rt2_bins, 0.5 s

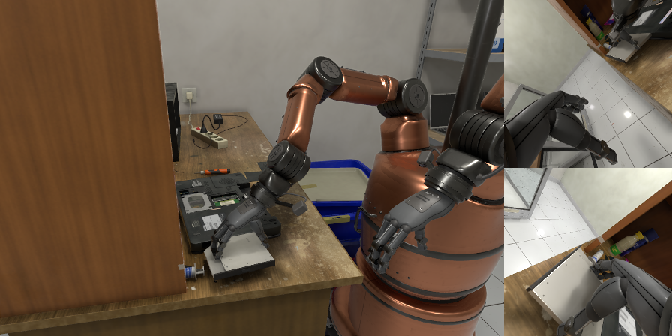R 635 80 37, 3 3 -100, 100 1 3, 81, tips 13 -17 100, 18 94 101, 4 95 102, -10 94 100. L 438 302 146, -1 0 -100, -100 0 1, 81, tips 13 10 103, 18 -89 104, 3 -89 105, -11 -90 102. Camera 803 627 483, -30 -86 -40, -94 33 0

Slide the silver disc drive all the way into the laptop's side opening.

0 127 109 127 122 128 128 19 128 127 128 128 128 128 127 124 129 128 127 128 128 128 128 128 128 128 0 128 128 128 128 128 128 128 128 128 128 128 128
